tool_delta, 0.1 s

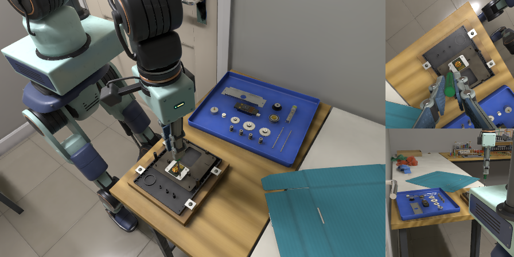R -63 419 318, 0 100 0, -55 0 83, 16. Base. Camera 585, -5 75 65, 100 6 0

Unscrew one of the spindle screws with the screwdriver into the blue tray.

R501501501501499559484 B500500500
